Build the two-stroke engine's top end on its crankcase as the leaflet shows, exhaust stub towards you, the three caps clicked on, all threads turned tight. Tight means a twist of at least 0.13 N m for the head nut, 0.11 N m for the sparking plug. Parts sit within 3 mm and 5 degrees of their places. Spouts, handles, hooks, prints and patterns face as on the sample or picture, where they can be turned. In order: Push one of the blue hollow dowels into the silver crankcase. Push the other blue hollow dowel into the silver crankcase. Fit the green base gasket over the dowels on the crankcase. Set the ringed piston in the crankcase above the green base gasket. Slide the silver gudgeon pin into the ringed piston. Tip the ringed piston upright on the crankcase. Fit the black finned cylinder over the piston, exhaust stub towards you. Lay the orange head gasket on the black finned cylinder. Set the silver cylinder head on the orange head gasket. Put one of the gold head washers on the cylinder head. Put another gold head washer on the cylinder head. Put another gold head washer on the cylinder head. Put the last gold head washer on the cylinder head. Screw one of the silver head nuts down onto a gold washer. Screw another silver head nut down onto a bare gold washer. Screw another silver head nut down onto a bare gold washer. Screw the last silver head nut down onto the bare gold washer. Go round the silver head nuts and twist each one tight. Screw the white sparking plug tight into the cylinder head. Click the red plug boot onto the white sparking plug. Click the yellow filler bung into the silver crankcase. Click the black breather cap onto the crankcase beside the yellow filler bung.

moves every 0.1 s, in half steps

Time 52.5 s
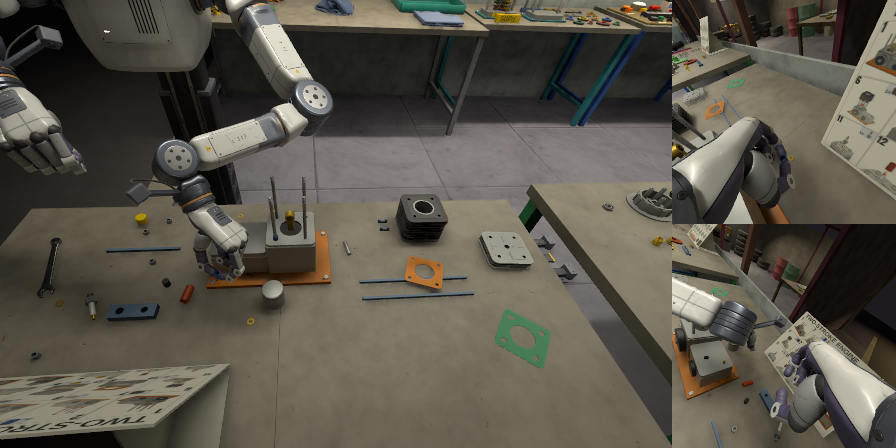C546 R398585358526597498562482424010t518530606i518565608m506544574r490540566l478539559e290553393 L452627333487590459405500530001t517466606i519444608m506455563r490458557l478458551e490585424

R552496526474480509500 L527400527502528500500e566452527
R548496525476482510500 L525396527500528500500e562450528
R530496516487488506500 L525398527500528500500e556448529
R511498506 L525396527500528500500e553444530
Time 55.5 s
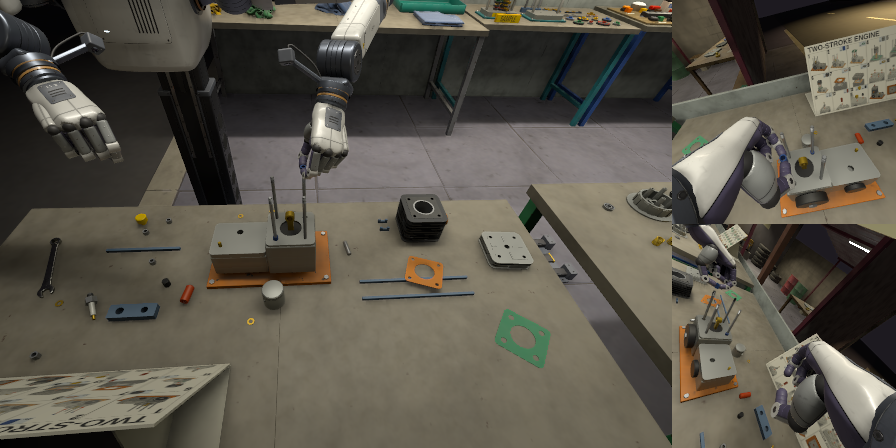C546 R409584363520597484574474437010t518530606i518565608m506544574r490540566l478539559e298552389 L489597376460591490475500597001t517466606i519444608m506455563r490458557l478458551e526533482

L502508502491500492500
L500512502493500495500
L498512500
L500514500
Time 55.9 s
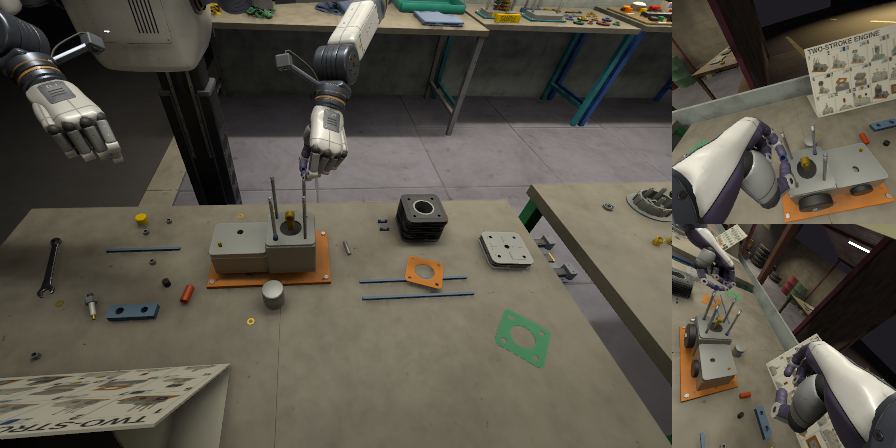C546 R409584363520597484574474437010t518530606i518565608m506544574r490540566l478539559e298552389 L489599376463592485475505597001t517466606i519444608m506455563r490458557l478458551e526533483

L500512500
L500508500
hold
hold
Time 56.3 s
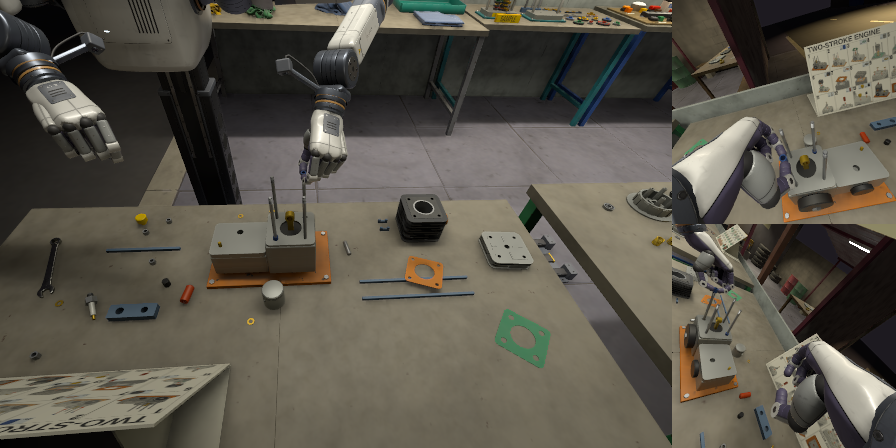C546 R409584363520597484574474437010t518530606i518565608m506544574r490540566l478539559e298552389 L489600376463592485475505597001t517466606i519444608m506455563r490458557l478458551e526533482

hold
L500504500
L502506500
L502510500
L500512500
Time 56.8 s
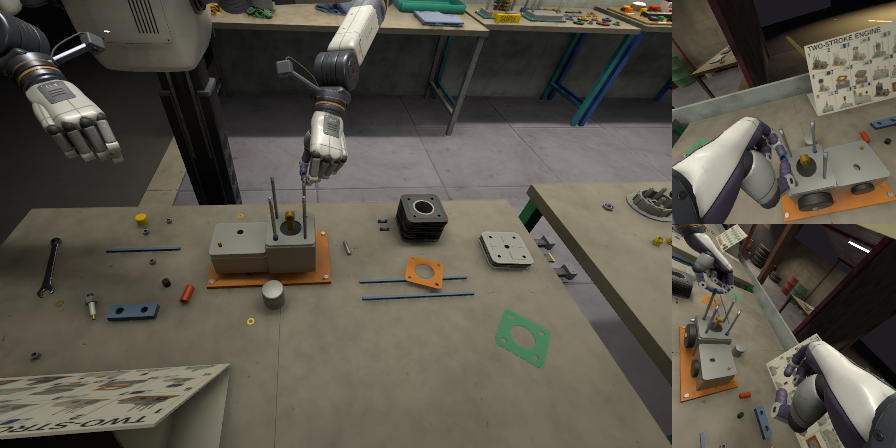C546 R409584363520597484574474437010t518530606i518565608m506544574r490540566l478539559e298552389 L489601376463592485475505597001t517466606i519444608m506455563r490458557l478458551e526534482

L500514500
L500516500
L500524500
L500532500t500497499i501505497r500499500
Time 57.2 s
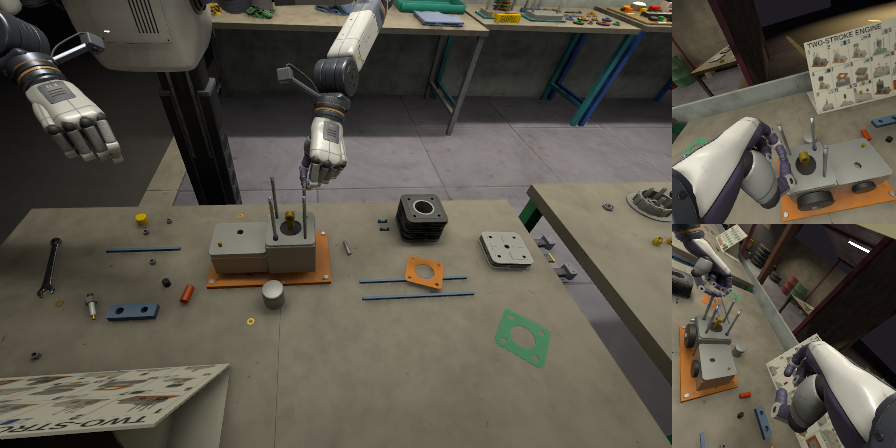C546 R409584363520597484574474437010t518530606i518565608m506544574r490540566l478539559e298552389 L489604376463592485475505597001t517466606i519444608m506455563r490458557l478458551e526535481

L500542500
L500550500
L500554500
L500556500
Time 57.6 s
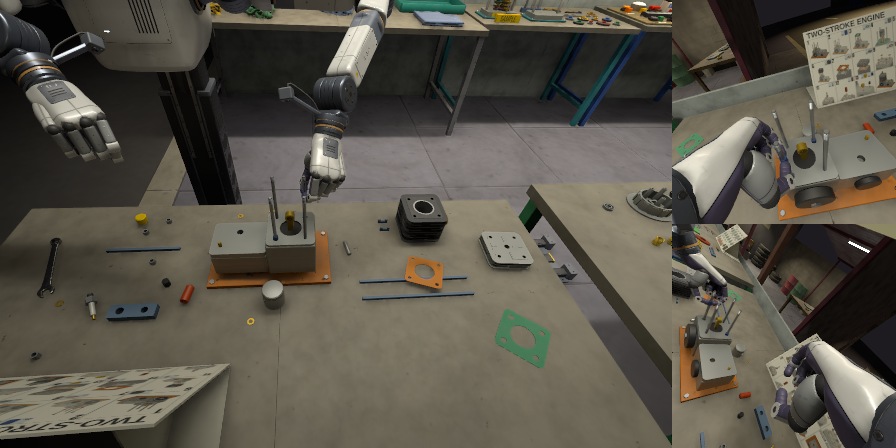C546 R409584363520597484574474437010t518530606i518565608m506544574r490540566l478539559e298552389 L489614376463592485475505597001t517466606i519444608m506455563r490458557l478458551e526539479

L502556500
L500554500
L500544500
L500532500
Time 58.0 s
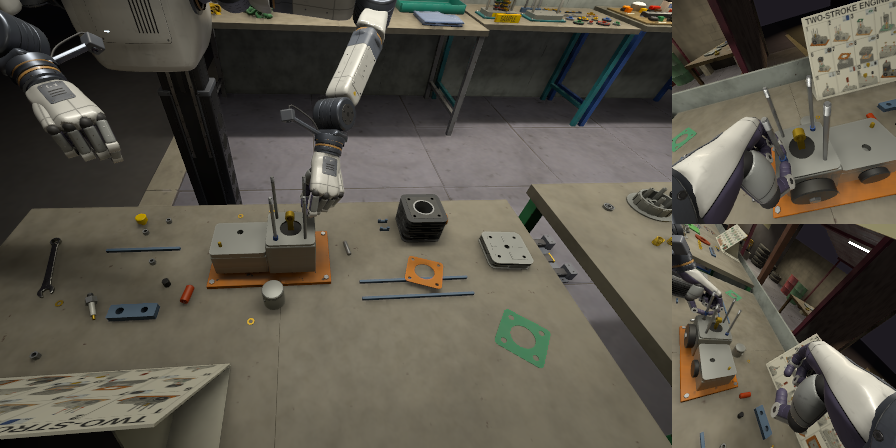C546 R409584363520597484574474437010t518530606i518565608m506544574r490540566l478539559e298552389 L489625376463592486475505597001t517466606i519444608m506455563r490458557l478458551e526545476

L500518500
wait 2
Lt500498499i500504498
Lt500499500i500501500
Lt500501500i500499500
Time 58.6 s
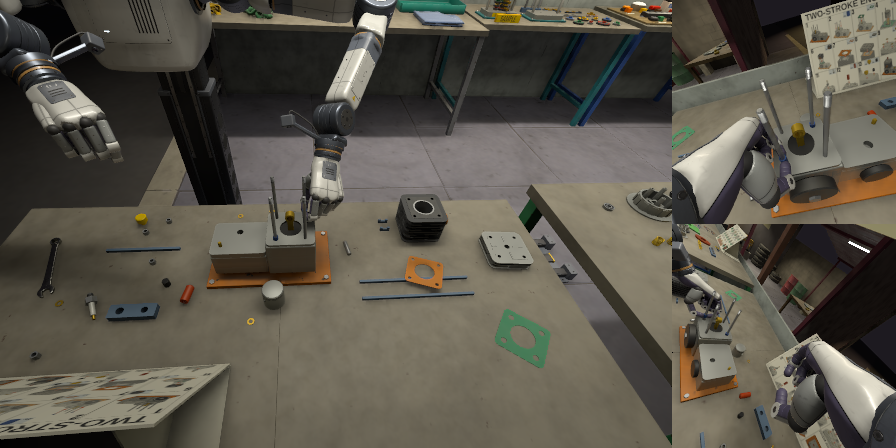C546 R409584363520597484574474437010t518530606i518565608m506544574r490540566l478539559e298552389 L489627376463592485475505597001t518466606i519444608m506455563r490458557l478458551e526546476

Lt500504500i500497500
Lt500504501i500497500
Lt500503500
L500498500t500499500i499497500m500501504r500501502l500501501
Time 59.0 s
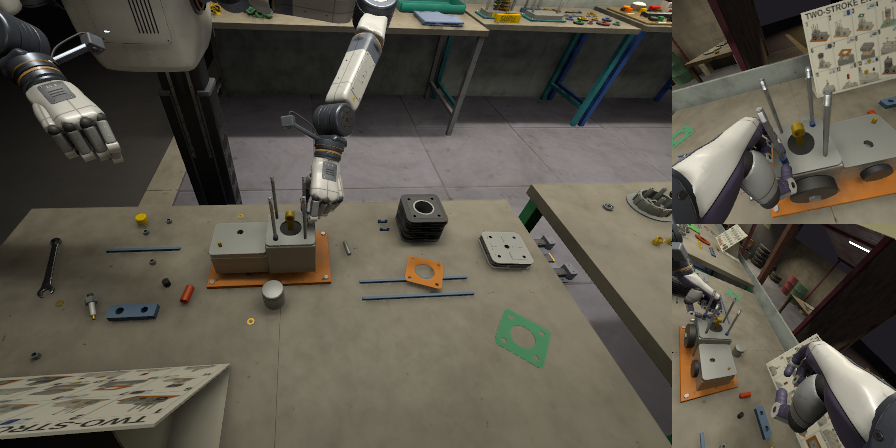C546 R409584363520597484574474437010t518530606i518565608m506544574r490540566l478539559e298552389 L489627376463592486475505597007t517470607i519441608m506455564r490458557l478458551e526546476

L500490500502500502500m500501507r500503504l501502505
L500482498505500505500m500501507r500502506l500501503
L500478498507500505500i500499500m500500506
L498480498505500505500m500500502r500499503l501502503
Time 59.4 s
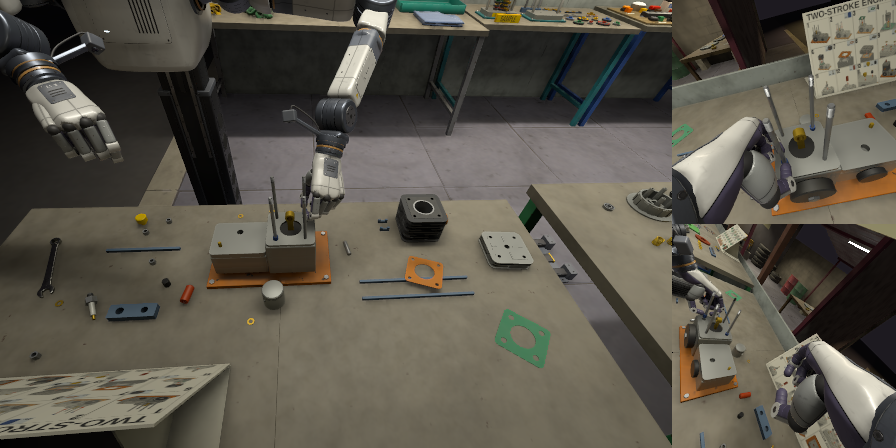C546 R409584363520597484574474437010t518530606i518565608m506544574r490540566l478539559e298552389 L489623376460591489475501597006t517468607i518438608m506457572r490460563l478460555e526545476

L498488498m500500502r500500502l501502503
Lm500500502r500500502l501501503
Lr500500502
hold
Lt500495500i500505500l500499501
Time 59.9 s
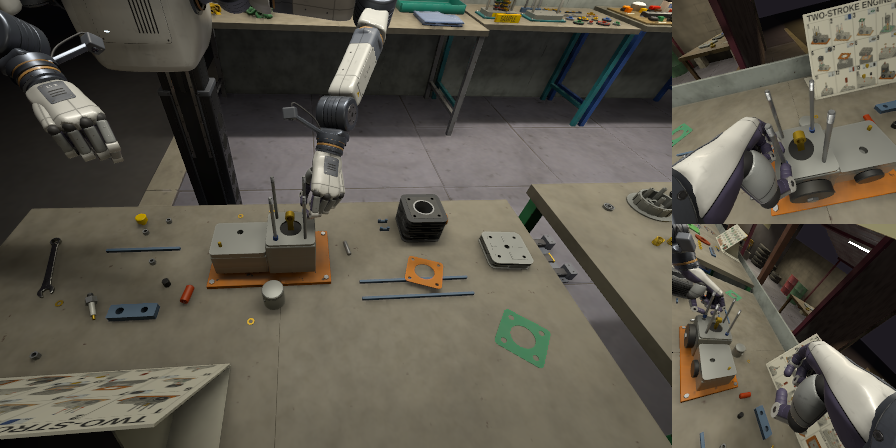C546 R409584363520597484574474437010t518530606i518565608m506544574r490540566l478539559e298552389 L489623376459591489475500597006t517468607i518438608m507457574r490460566l479461558e526545476

hold
Li501505500
Lt500502500i501505500
Li500505500
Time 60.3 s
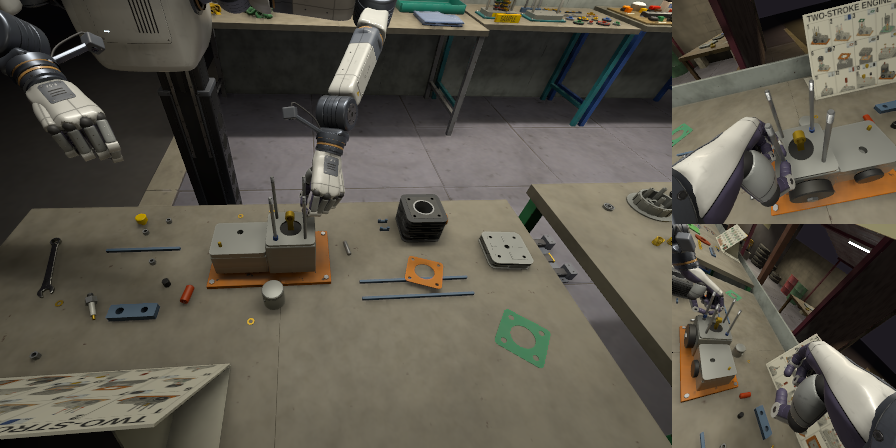C546 R409584363520597484574474437010t518530606i518565608m506544574r490540566l478539559e298552389 L489622376459591489475500597000t517466607i519445608m507457574r490460566l479461559e526545476

Li500505500
L500500500t500497499i500502499
Lt501494497i501503497m500500498r500500498l500500498
Lt501494497i501503497m500500497r500500497
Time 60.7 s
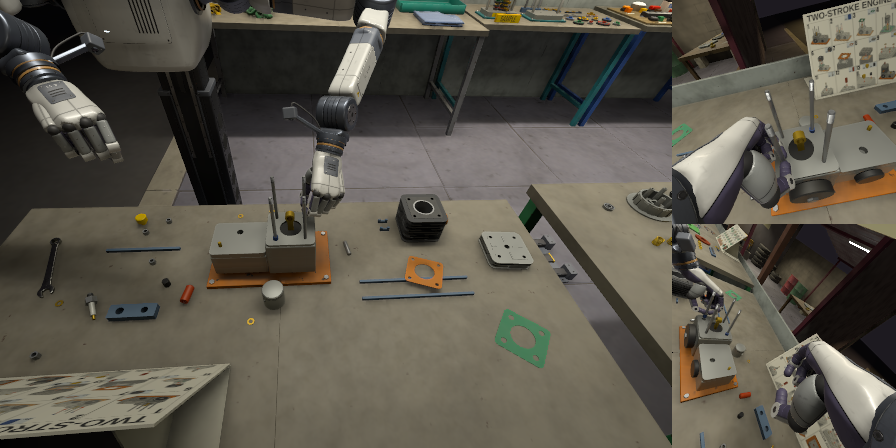C546 R409584363520597484574474437010t518530606i518565608m506544574r490540566l478539559e298552389 L489622376459591489475500597000t517466606i519447608m507457574r490460566l479461559e526545476

Li501504497m500500497r500500497l501500497
Lt500495498i501506497m500500497r500500497
Lm500500497r500500497l501499498
Lm500500497r500500497l500500498
L500502500m500500497r500500497l500500498
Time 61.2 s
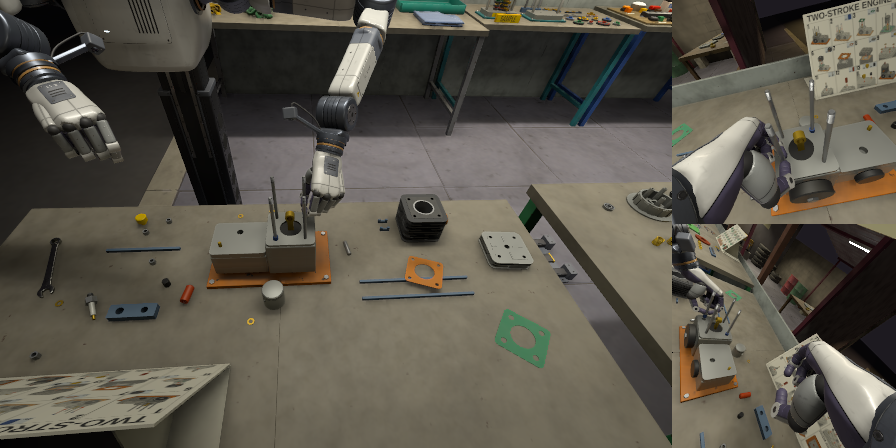C546 R409584363520597484574474437010t518530606i518565608m506544574r490540566l478539559e298552389 L489623376459591489475500597000t518465606i519447608m507457569r490460561l479460555e526545476

L500512500
L498526500m500500497r500499497l500499498
L496534501t501494497m500500497l500499498
L496544501t500494498
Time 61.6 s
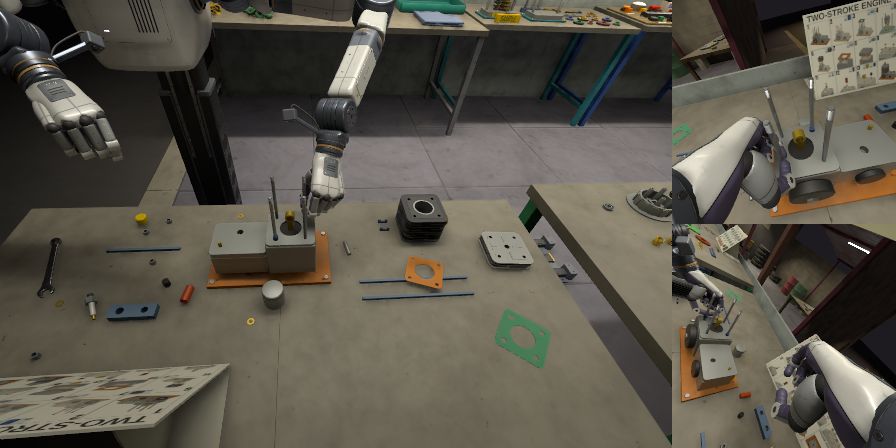C546 R409584363520596483573474437010t518530606i518565608m506544574r490540566l478539559e298552389 L488624376460591488475502597000t518465605i519446607m507457565r490459557l478459552e526546476

L496558499t500494499m500499498r500499499l500499499
L498568500
L502560502
L505544505r499499499
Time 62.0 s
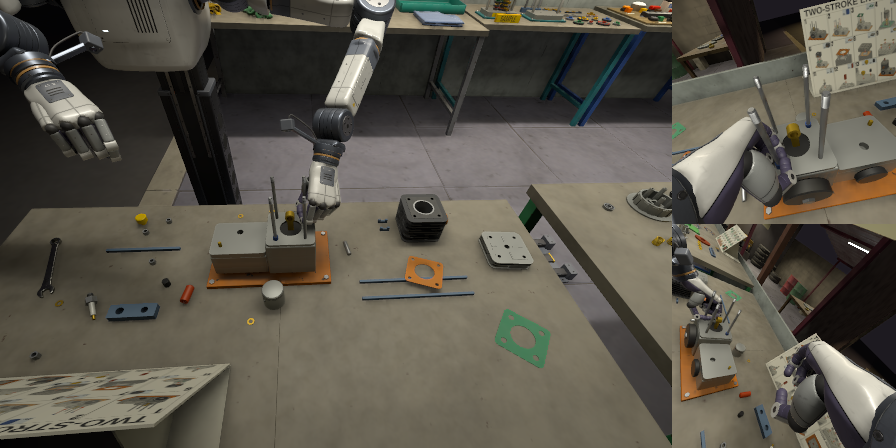C546 R408584363520597484573474437010t518530606i518565608m506544574r490540566l478539559e298552389 L487630375459591488475501597000t521462603i520451604m507456563r490458557l478458551e526550474

Lm500499500
Lt497496500r500499499
L509522504
L511502504t497499501i499498502m500500502r500500502l500501501
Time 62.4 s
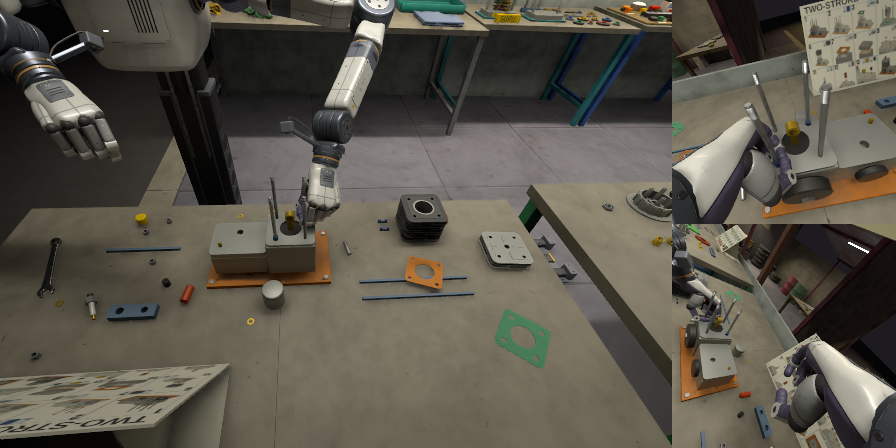C546 R408584363520597483573474437010t518530606i518565608m506544574r490540566l478539559e298552389 L487630376459591488475502597000t521462604i520451604m507455563r490457556l478458551e526550474

L515482507t496505503i498490503m500501503r500502507l501503503
R504500499 L521472510502500500500t497509503i498486502m500501509r500502505l501502507
L522472514t497508502i498488501m500501505r500501507
L512482512t498505500l500500504
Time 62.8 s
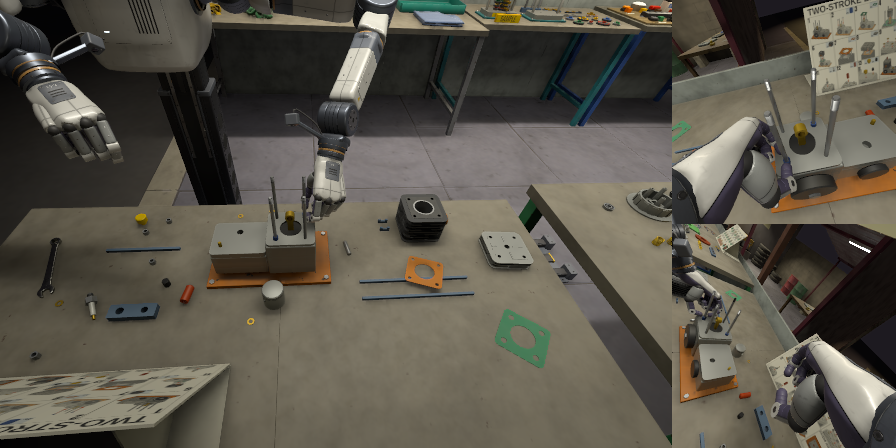C546 R409584363520597484574474437010t518530606i518565608m506544574r490540566l478539559e298552389 L490625377460591489475500597008t518470608i518437607m507456570r490460563l479461557e526545476

Lt500501499m499500504r500500502
Lr500500501l500500501
hold
L500502500i500501500m500500501
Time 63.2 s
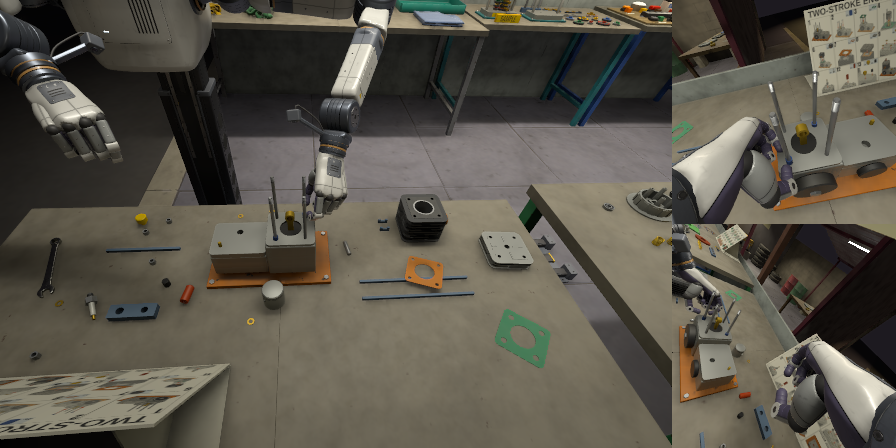C546 R409584363520597484574474437010t518530606i518565608m506544574r490540566l478539559e298552389 L490625378459591489475500597010t518471607i517434608m506456574r490460565l478461559e526544477

hold
hold
L500502500
hold
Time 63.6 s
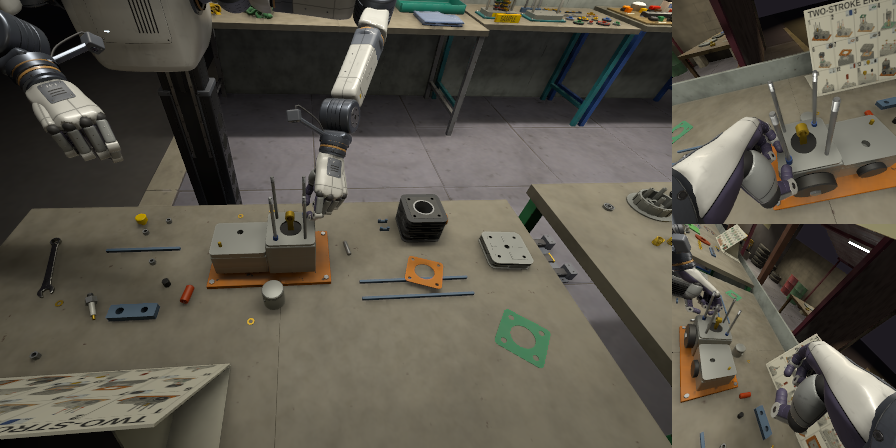C546 R409584363520597484574474437010t518530606i518565608m506544574r490540566l478539559e298552389 L490625378459591489475500597010t518471607i517435608m506456574r490460566l478461559e526544477

hold
hold
L496508497t500498499i501502499
L495516495t500495498i501505498m500500498r500500499l501500499
L493520493t500498499i500502499m501500500r500500501l501500500
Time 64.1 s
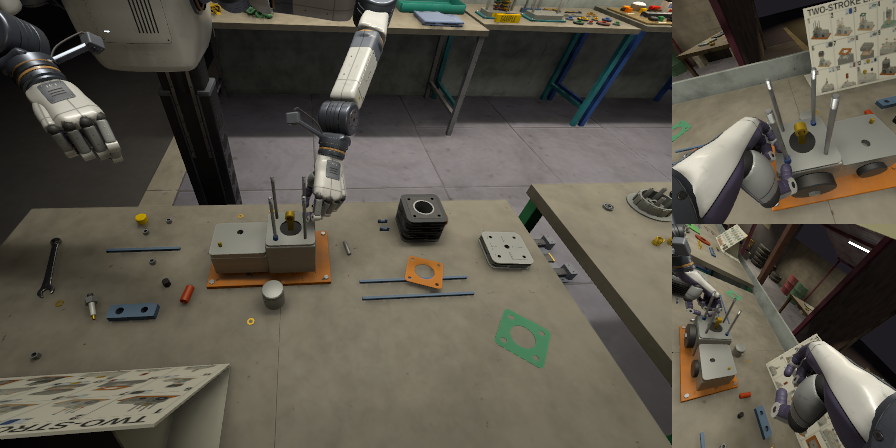C546 R409584363520597484573474437010t518530606i518565608m506544574r490540566l478539559e298552389 L490626378459591490475500597007t518469606i518437607m506456573r490460565l479461559e526545476

L493518493t500496499i500504499m500500498r500500498l500500499
L495512495t500502501i500499501m500500502r500500501l500500501
hold
Lm500500502
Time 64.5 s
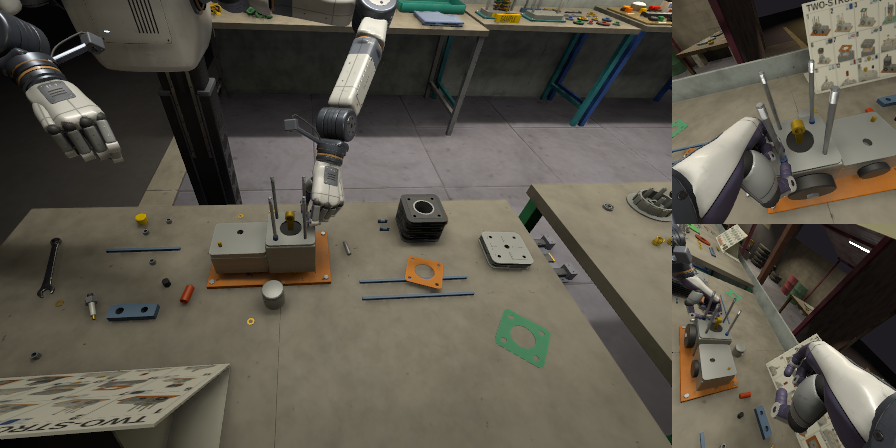C546 R409584363520597484574474437010t518530606i518565608m506544574r490540566l478539559e298552389 L489629377459591490475500597006t518468606i518438607m506457574r490460566l479461559e526548475

hold
Lt500496500i500505500
hold
Li500505500
Lt500502500i501505500
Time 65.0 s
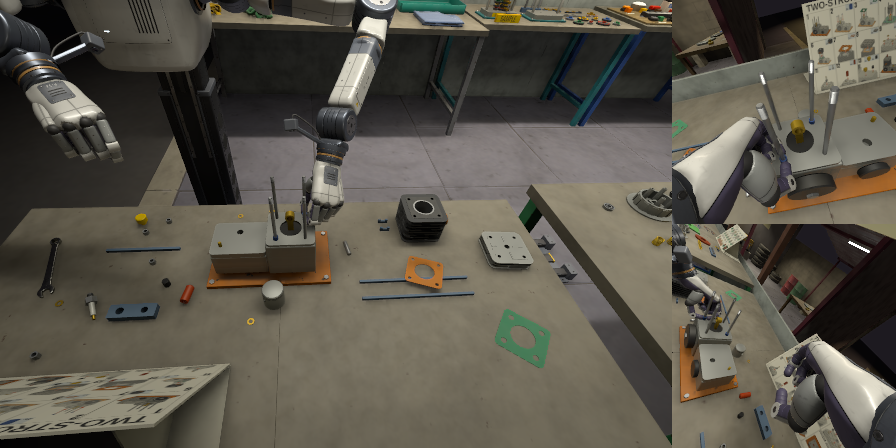C546 R409584363520597484574474437010t518530606i518565608m506544574r490540566l478539559e298552389 L489629377459591489475500597002t518466606i518442608m506457574r490460566l479461560e526548475

Li501505500
Lt500498498i500503498
Lt501489495i502508494m500500497r500500497l500500498
Lt502483492i503514490
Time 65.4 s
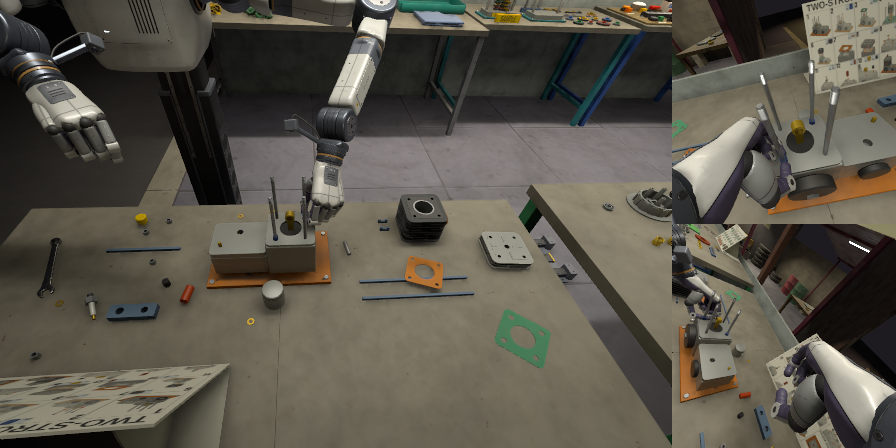C546 R409584363520597484574474437010t518530606i518565608m506544574r490540566l478539559e298552389 L489629376459591490475500597001t518466605i519444607m506457574r490460566l479461559e526548475

Lt502483491i503516489m500500497r500500497l501500497
Lt502482490i503518488m500500497r500500497
Lm500500497r500500497l501499497
Lm500500497r500500497
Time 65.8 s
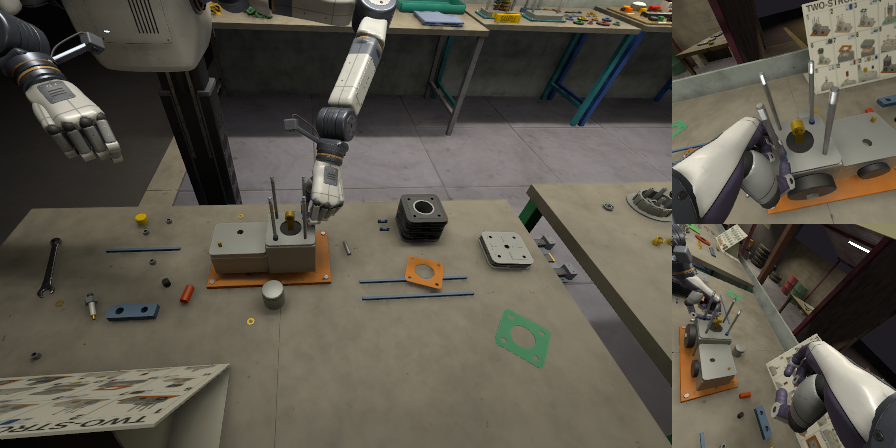C546 R409584363520597484574474437010t518530606i518565608m506544574r490540566l478539559e298552389 L489629376459591489475500597000t517466606i519444608m506457569r490460561l479461556e526548475

Lt503481489m500500497r500500497l500500498
Li504518487m500500497l500500498
L502496500m500500497r500499497l500500498
L502488500
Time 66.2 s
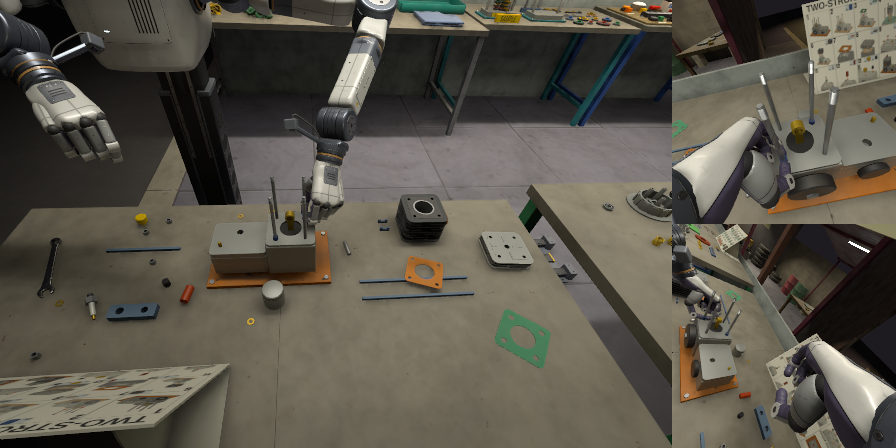C546 R409584363520597484574474437010t518530606i518565608m506544574r490540566l478539559e298552389 L489629376459591489475500597000t517465606i519444608m507456566r490460559l479460553e526548475

L500482500m500499498l500499498
L500478500
Li504519485m500499498r499499499l500499499
hold
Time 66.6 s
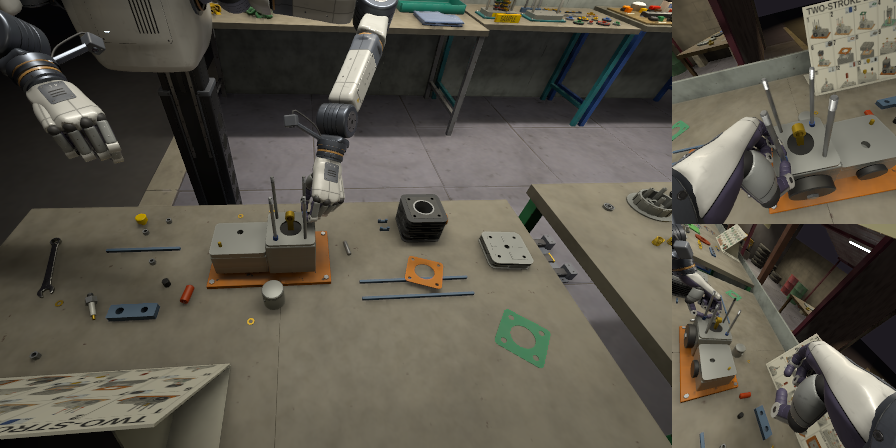C546 R409584363520597484574474437010t518530606i518565608m506544574r490540566l478539559e298552389 L489627377459591490475500597000t518465607i519444609m506455563r490459557l478459551e526546476

hold
L500492500t502486492i503515490r500499500
Lt501495498i501505497
Lt500501500i500499500r500501500
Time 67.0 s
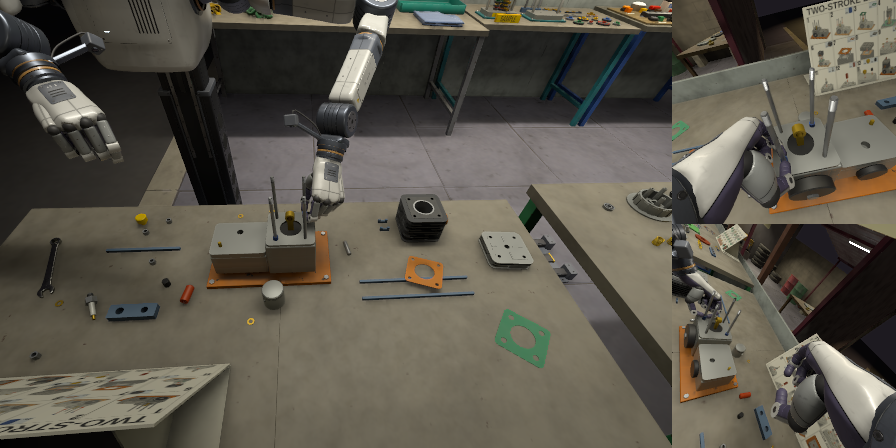C546 R409584363520597484574474437010t518530606i518565608m506544574r490540566l478539559e298552389 L489626377459591490475500597000t517465607i519444609m507455562r490458556l478459551e526546476

Lt500503500i500496500r500501500
Lt500505500i499494500
Lt500504500i499494500m500501505r500500503l500500503
L500504500t500501500i499497499m500501506r500501504l500501503
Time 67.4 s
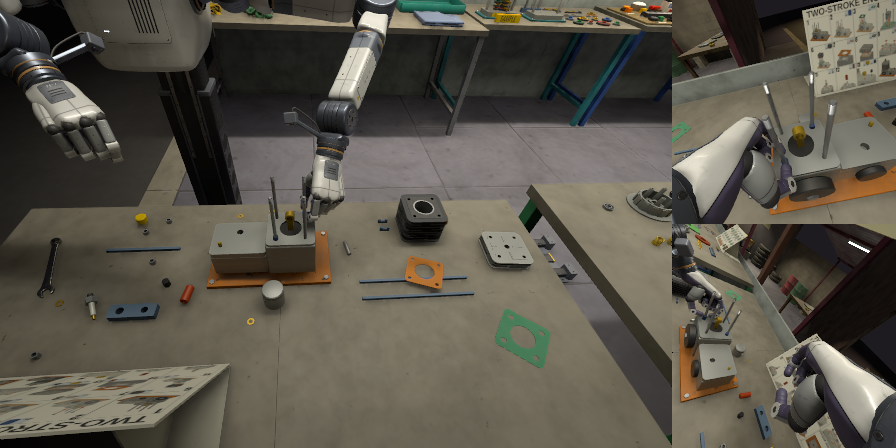C546 R409584363520597484574474437010t518530606i518565608m506544574r490540566l478539559e298552389 L489625376459591489475500597007t517469607i518439609m507456564r490459557l478459552e526546476

Lm500500506r500501507l501502506
Lt500499499i500500499m500500506
L500496500m500500505r500500504l500500503
L498490500m500500502r500500502l500500502
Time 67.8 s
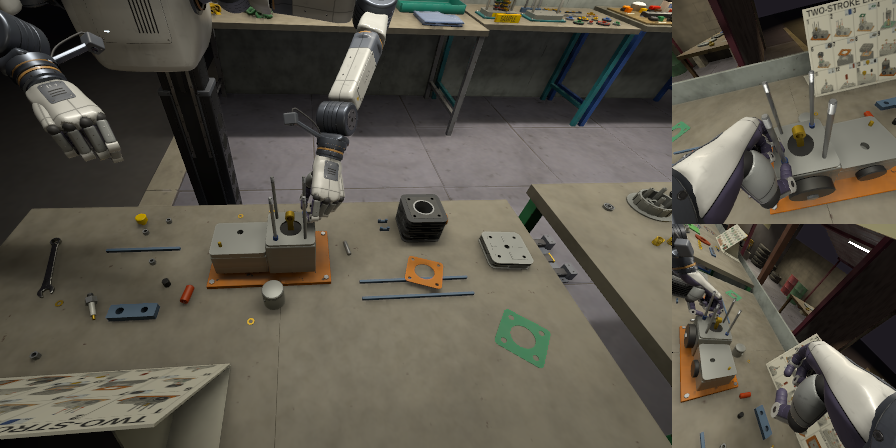C546 R409584363520597484574474437010t518530606i518565608m506544574r490540566l478539559e298552389 L489625377459591490475500597007t517469606i518438608m507456572r490460564l479461558e526546476

Lm500500502r500500502l500500502
hold
L500500500
hold
Lt500495500i501505500
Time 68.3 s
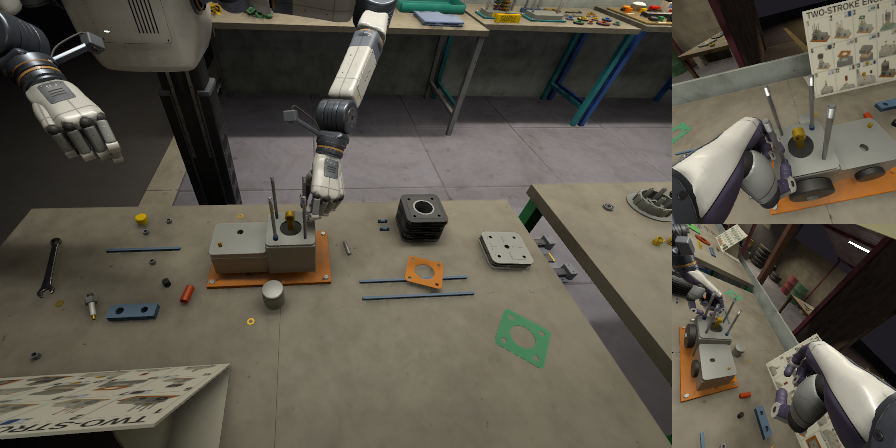C546 R409584363520597484574474437010t518530606i518565608m506544574r490540566l478539559e298552389 L489624376459591489475500597006t517468606i518438608m507456574r490460566l478461560e526545476

hold
Li500505500
Lt500503500i500505500
Li500505500
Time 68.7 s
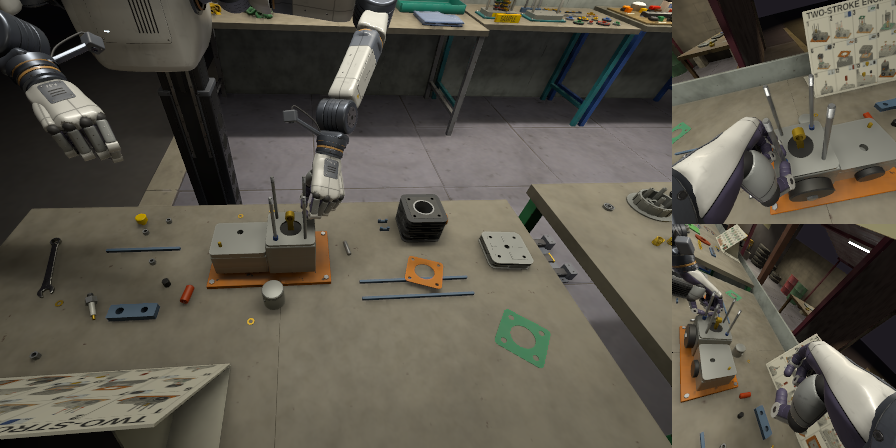C546 R409584363520597484574474437010t518530606i518565608m506544574r490540566l478539559e298552389 L489624376459591489475500597001t517466606i519445608m507456574r490460566l478461560e526545476

Li501505500
Lt500499500i500501499
Lt501496498i501502497m500500498r500500498l501500498
Lt501493497i501504496m500500497r500500497l501500497
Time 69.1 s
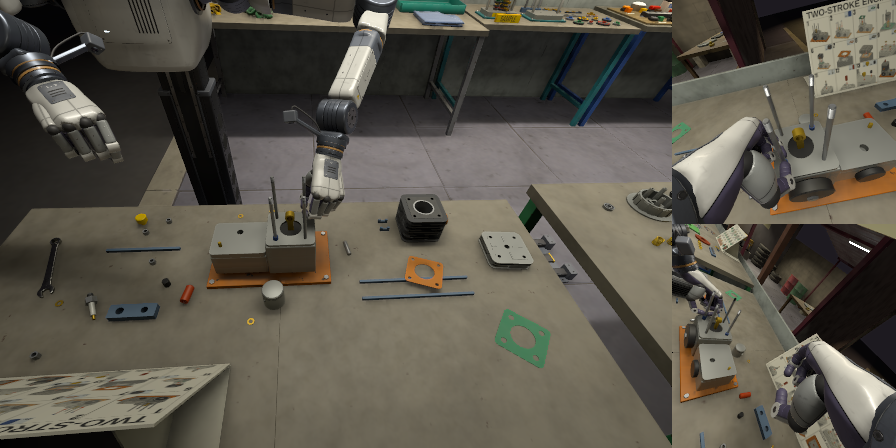C546 R409584363520597484574474437010t518530606i518565608m506544574r490540566l478539559e298552389 L489624376459591490475500597000t518465605i519446607m507456573r490460565l479461558e526545476

Lt501496498i501504498m500500497r500500497
Lt500496499i501505498m500500497r500500497l501500497
Lm500500497r500500497
Lt500495498i501506497m500500497r500500497l500500498
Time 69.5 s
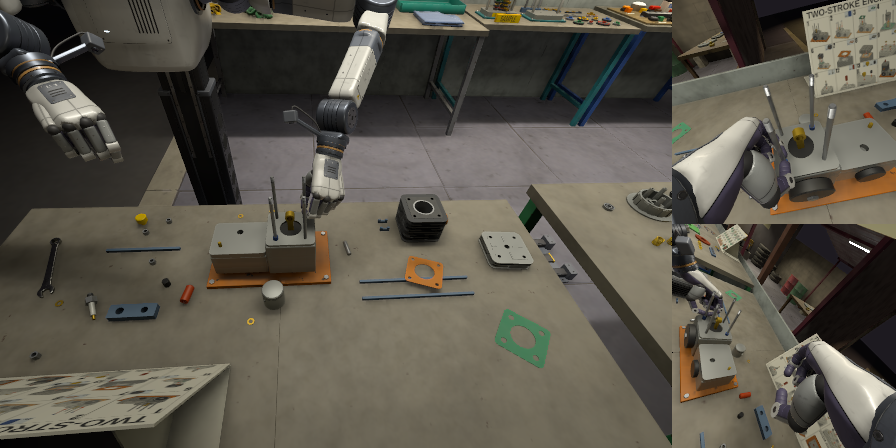C546 R409584363520597484574474437010t518530606i518565608m506544574r490540566l478539559e298552389 L489624376459591489475500597000t518465606i520446608m507456569r490460561l479461555e526545476

Lm500500497r500500497l500500498
Lm500500497l500500498
Li500506497m500500497r500499497l500499498
L498508500m500500497
L498518500t501495498m500499498l500499499
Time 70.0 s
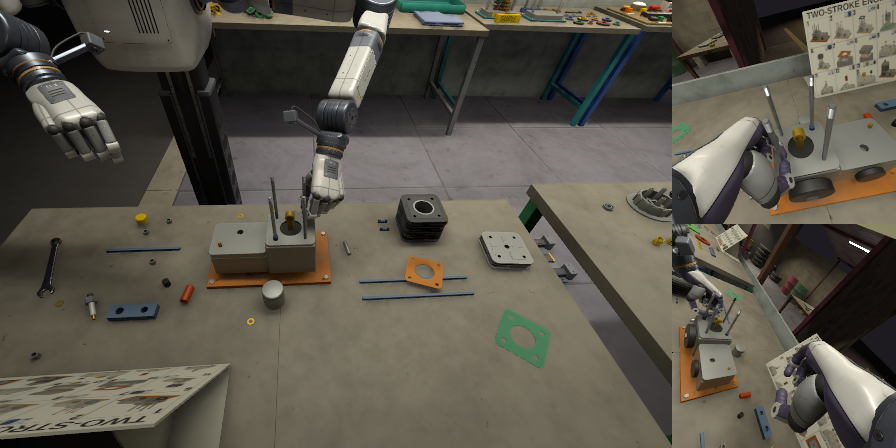C546 R409584363520597484574474437010t518530606i518565608m506544574r490540566l478539559e298552389 L489624376459591489475500597000t518465606i519447608m507456565r490459558l479460552e526546476

L498528502
L498536502m500499499r499499499l500499499
L500550500
L500558500
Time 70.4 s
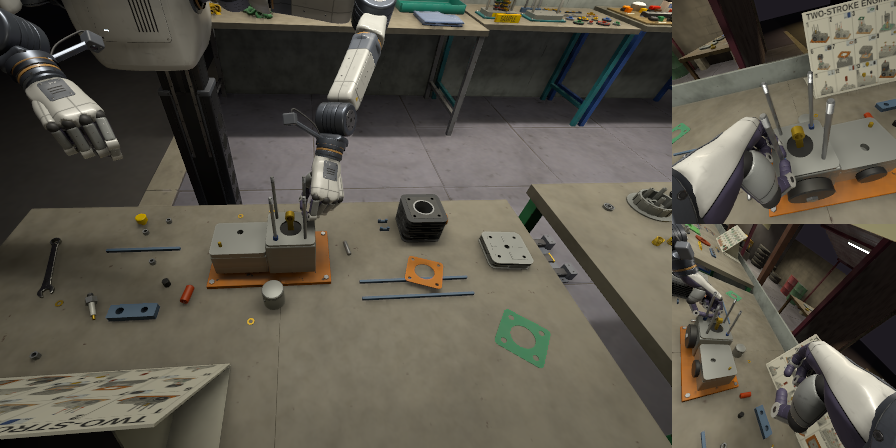C546 R409584364520596483573474437010t518530606i518565608m506544574r490540566l478539559e298552389 L488626376459591487475502597000t520465604i519446606m507455563r490458556l478459551e526547475

L500556500r500498499l500499500
L500550502
hold
hold
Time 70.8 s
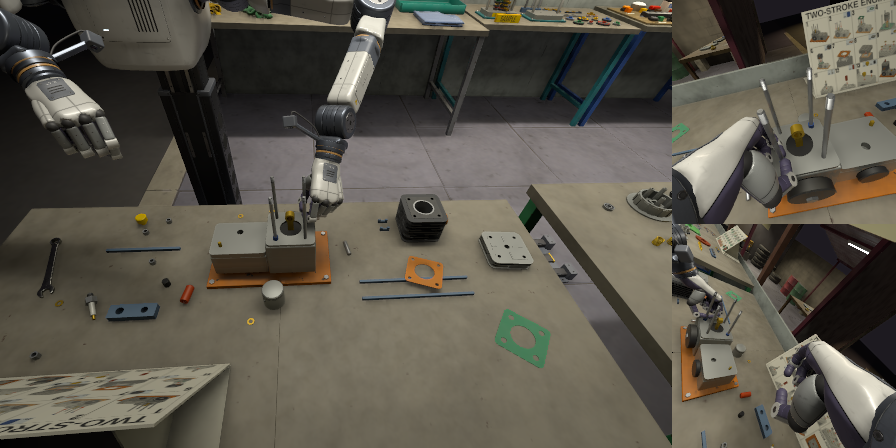C546 R408584364520596483573474437010t518530606i518565608m506544574r490540566l478539559e298552389 L488627376460591487475503597000t521464603i519446605m507455563r490457556l478458551e526548475

L502526502t499497500i501503500
L503504505t500500501i500501500
L509494508t500503500i500498500
L514486513t500505500i499496500
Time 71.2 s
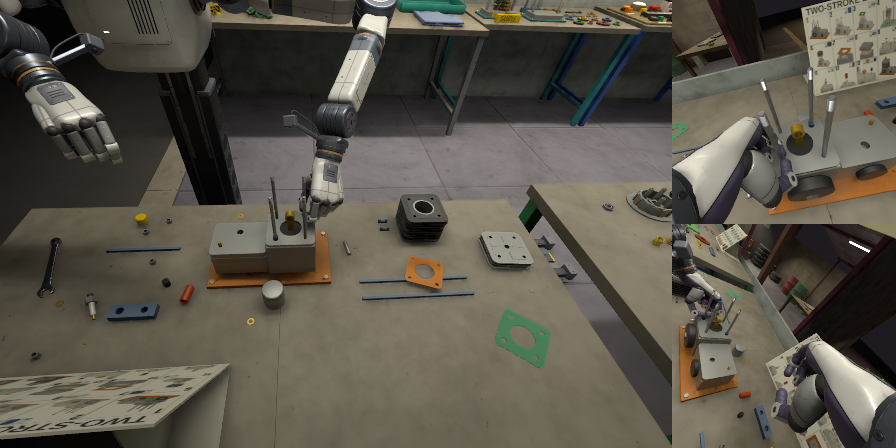C546 R409584362520597484573474437010t518530606i518565608m506544574r490540566l478539559e298552389 L488627376459591490475500597000t521464604i519445605m507455563r490457556l478458551e526546476

L510486512t500505501i499496500
Lt500502500i499495500m500500501r500501501l500501501
hold
Lt499499500m500501502r500501502
